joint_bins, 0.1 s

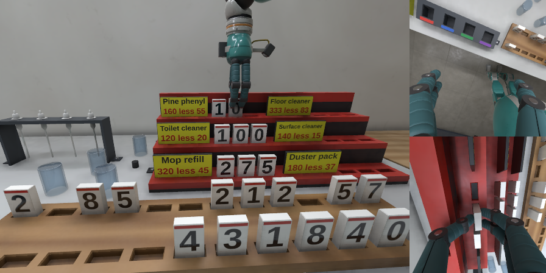R joints 104 53 -89 57 -73 89 42, 600 -273 160, -3 1 -100, -95 30 3, 8, tips 0 -13 145, 12 12 147, -12 12 147. L joints 135 96 -100 115 -61 96 -45, 360 320 295, 0 0 -100, 0 -100 0, 126, tips 0 75 145, 12 -74 147, -12 -74 147. Torso joints 471. Base. Head -21 18. Camera 194 -33 216, 89 -34 -31, -36 -93 0

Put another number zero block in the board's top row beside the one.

128 128 128 128 128 128 128 25 128 127 128 128 129 128 128 129 128 128 128 128 128 128 128 128 255 128 128 128 128 128 128 128 128 128 128 128 128 128 128 128
